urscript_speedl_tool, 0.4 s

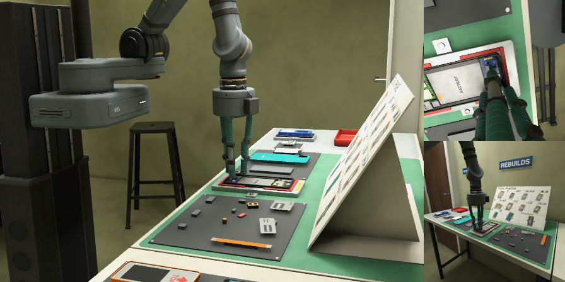R 48 321 1115, 0 100 0, -98 0 -18, 29. Base. Camera 358, -1 22 98, 100 3 0

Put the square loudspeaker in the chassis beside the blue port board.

speedl(in_tool([0.000, -0.001, 0.010, 0.01, 0.00, 0.00]), a=5)
rq_move(202)
set_base([0.000, 0.000, 0.000])
